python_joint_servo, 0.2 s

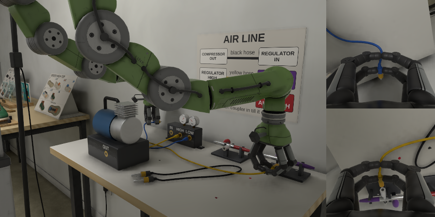R joints 26 10 30 56 142 116 33, 515 -403 32, 2 0 -100, 13 99 0, 0, tips 18 -7 130, 18 6 130, -18 10 129, -18 -12 129. L joints 1 29 18 45 36 -111 -86, 617 206 41, 0 0 -100, 51 86 0, 0, tips 19 7 130, 18 -6 129, -18 -12 129, -18 10 129. Torso joints 814. Base. Camera -195 -702 362, 68 70 -20, 72 -70 0
right.servo_j([0.447, 0.176, 0.527, 0.972, 2.475, 2.026, 0.584])
right.gripper.move(0.000)
right.move_thumb(0.018, -0.007, 0.130)
right.move_index(0.018, 0.006, 0.130)
right.move_middle(-0.018, 0.010, 0.129)
right.move_ring(-0.018, -0.012, 0.129)
left.servo_j([0.016, 0.499, 0.316, 0.780, 0.627, -1.936, -1.498])
left.gripper.move(0.000)
left.move_thumb(0.019, 0.007, 0.130)
left.move_index(0.018, -0.006, 0.129)
left.move_middle(-0.018, -0.012, 0.129)
left.move_ring(-0.018, 0.010, 0.129)
torso.move(0.814)
base.move(0.000, 0.000, 0.000)

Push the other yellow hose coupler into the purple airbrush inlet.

right.servo_j([0.438, 0.213, 0.511, 0.942, 2.473, 2.023, 0.590])
right.move_thumb(0.018, 0.010, 0.117)
right.move_index(0.018, -0.020, 0.109)
right.move_middle(-0.018, -0.014, 0.112)
right.move_ring(-0.018, 0.013, 0.111)
left.servo_j([0.016, 0.497, 0.317, 0.782, 0.628, -1.938, -1.497])
left.move_thumb(0.019, -0.009, 0.117)
left.move_index(0.018, 0.019, 0.109)
left.move_middle(-0.018, 0.012, 0.112)
left.move_ring(-0.018, -0.013, 0.112)
